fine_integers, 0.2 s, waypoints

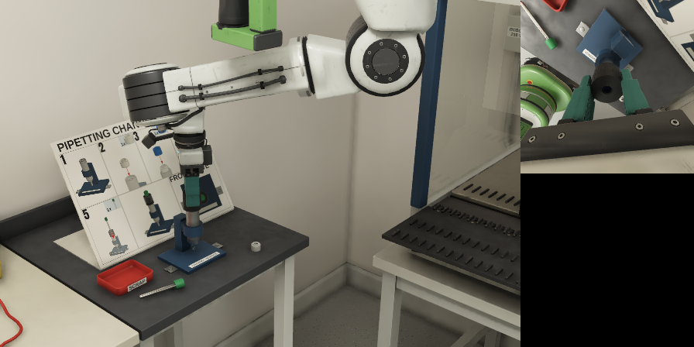R 841 3 158, 0 0 -100, 85 -53 0, 39. Base. Camera -357 832 840, 70 -60 -40, -65 -76 0
84083,337,15785,-27415,-15291,45,3862,0,0,0

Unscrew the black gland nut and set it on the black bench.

84090,356,15830,-22337,-22067,58,2863,-7,2,2
